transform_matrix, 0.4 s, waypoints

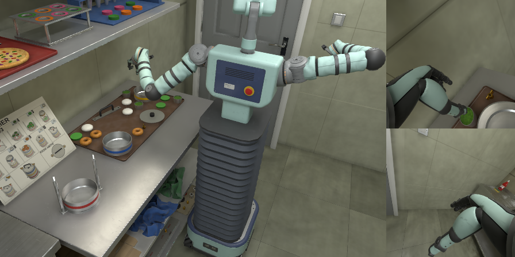R 457 -384 1169, 22 27 -94, 77 -63 0, 81, tips 13 -10 103, 18 89 104, 3 90 105. L 129 731 1041, 19 14 -97, -24 -95 -19, 35, tips 13 -7 105, 13 -73 107, 5 -37 62. Base. Camera -1372 -337 1884, 75 32 -57, 42 -91 4
right matrix: 0.596 0.773 0.216 0.457 0.726 -0.635 0.266 -0.384 0.343 -0.002 -0.939 1.169; gripper: 0.081; thumb: 0.013 -0.010 0.103; index: 0.018 0.089 0.104; middle: 0.003 0.090 0.105
left matrix: 0.953 -0.236 0.188 0.129 -0.264 -0.954 0.144 0.731 0.145 -0.187 -0.972 1.041; gripper: 0.035; thumb: 0.013 -0.007 0.105; index: 0.013 -0.073 0.107; middle: 0.005 -0.037 0.062
base: 0.000 0.000 0.000

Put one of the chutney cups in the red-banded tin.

right matrix: 0.597 0.773 0.216 0.457 0.726 -0.635 0.266 -0.383 0.343 -0.001 -0.939 1.169
left matrix: 0.911 -0.003 0.413 0.095 -0.003 -1.000 -0.001 0.777 0.413 0.000 -0.911 0.938; gripper: 0.045; thumb: 0.013 0.000 0.105; index: 0.013 -0.079 0.105; middle: 0.005 -0.036 0.063
base: 0.000 0.000 -0.001
